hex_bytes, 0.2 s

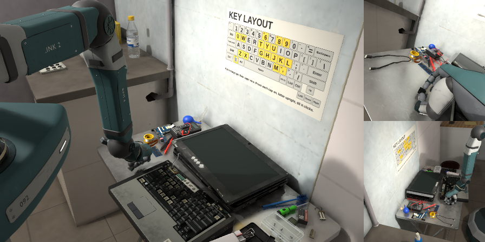R -156 686 840, -21 95 22, 66 -2 75, 6, tips 18 30 107, 18 58 108, 6 44 68. Base. Camera 695, 0 51 86, 100 0 0

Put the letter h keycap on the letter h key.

829802772800800800F43800800800800800800800800800800800800
